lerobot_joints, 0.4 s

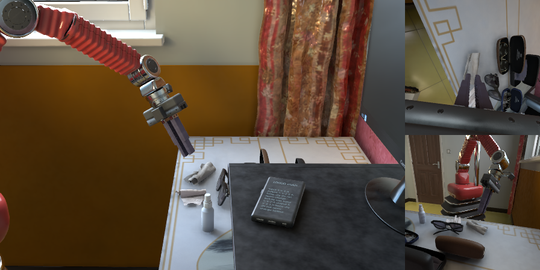R joints -80 46 79 -41 46 -2, 275 699 832, 50 16 -85, 81 26 53, 12. Camera 1230 -202 1441, -65 65 -39, 71 70 -1
{"j1.pos": -79.9, "j2.pos": 46.3, "j3.pos": 79.2, "j4.pos": -40.5, "j5.pos": 46.0, "j6.pos": -1.5, "grip.pos": 9}

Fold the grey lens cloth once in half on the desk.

{"j1.pos": -79.4, "j2.pos": 46.1, "j3.pos": 78.3, "j4.pos": -37.3, "j5.pos": 46.9, "j6.pos": -4.7, "grip.pos": 9}
